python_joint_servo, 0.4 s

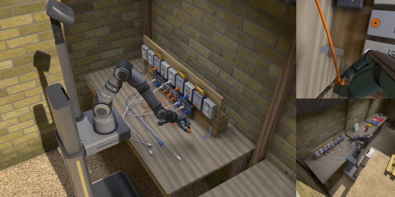R joints 28 23 -8 127 -27 -28 -43, 461 -271 147, 26 -69 -67, 93 37 -3, 4, tips 13 26 104, 13 47 106, 6 37 53. Torso joints 585. Base. Camera -302 -1164 1318, 38 68 -63, 87 -50 -1
arm.servo_j([0.496, 0.395, -0.143, 2.211, -0.476, -0.490, -0.743])
arm.gripper.move(0.004)
arm.move_thumb(0.013, 0.026, 0.104)
arm.move_index(0.013, 0.047, 0.106)
arm.move_middle(0.006, 0.037, 0.053)
torso.move(0.585)
base.move(0.000, 0.000, 0.000)

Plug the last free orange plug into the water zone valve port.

arm.servo_j([0.710, 0.271, 0.010, 2.174, -1.291, -0.526, -0.219])
arm.gripper.move(0.001)
arm.move_thumb(0.014, 0.037, 0.101)
arm.move_index(0.015, 0.037, 0.102)
